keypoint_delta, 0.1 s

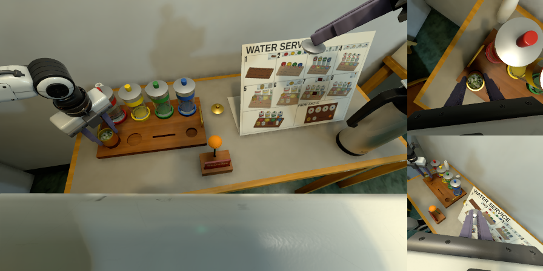R 249 209 364, -46 79 41, 67 0 74, 12. L -324 494 285, -10 99 8, 60 0 80, 49. Base. Head 0 60. Camera 557, 0 87 50, 100 0 0

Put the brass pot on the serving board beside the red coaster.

R500500500508500509492500491 L500501500494500492506500508 B500500500
